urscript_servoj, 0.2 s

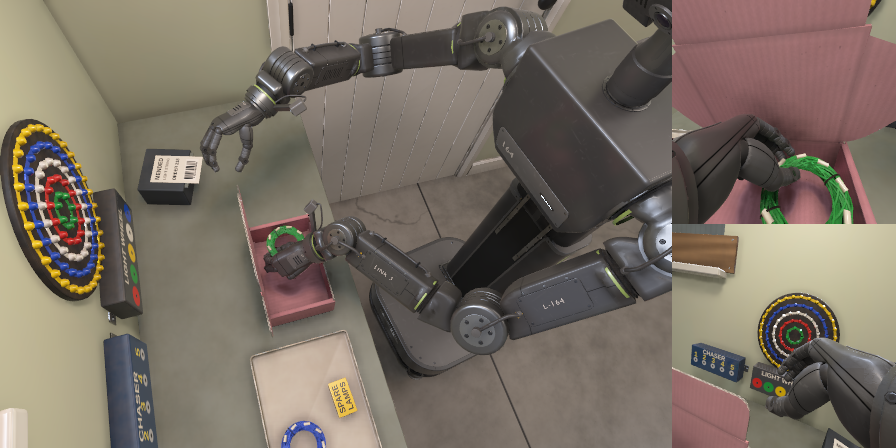R joints 23 46 -10 110 51 -48 37, 596 -257 316, 42 52 -75, 90 -14 41, 30, tips 13 18 105, 18 61 105, 3 60 105, -10 61 102, -23 63 92. L joints 44 -2 -73 69 0 -57 110, 562 -154 83, 19 -54 -82, -94 -34 0, 14, tips 13 -24 105, 20 -50 105, 5 -51 105, -9 -36 47, -18 -35 43. Torso joints 829. Base. Camera 637 214 1005, -23 -37 -90, -91 42 5
servoj([0.4014, 0.8081, -0.1739, 1.9129, 0.8939, -0.8412, 0.6513]) # right
rq_move(160) # right
set_thumb([0.013, 0.018, 0.105]) # right
set_index([0.018, 0.061, 0.105]) # right
set_middle([0.003, 0.060, 0.105]) # right
set_ring([-0.010, 0.061, 0.102]) # right
set_little([-0.023, 0.063, 0.092]) # right
servoj([0.7699, -0.0286, -1.2685, 1.2110, -0.0032, -0.9981, 1.9160]) # left
rq_move(212) # left
set_thumb([0.013, -0.024, 0.105]) # left
set_index([0.020, -0.050, 0.105]) # left
set_middle([0.005, -0.051, 0.105]) # left
set_ring([-0.009, -0.036, 0.047]) # left
set_little([-0.018, -0.035, 0.043]) # left
set_torso([0.829])
set_base([0.000, 0.000, 0.0000])

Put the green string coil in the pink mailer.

servoj([0.4006, 0.8082, -0.1742, 1.9126, 0.8942, -0.8413, 0.6511]) # right
rq_move(159) # right
servoj([0.7954, -0.0593, -1.4145, 1.0350, -0.0165, -0.8590, 2.0736]) # left
rq_move(254) # left
set_thumb([0.014, -0.038, 0.100]) # left
set_index([0.019, -0.044, 0.103]) # left
set_middle([0.005, -0.046, 0.103]) # left
set_ring([-0.009, -0.035, 0.047]) # left
set_little([-0.018, -0.034, 0.043]) # left
set_base([0.000, 0.000, 0.0002])
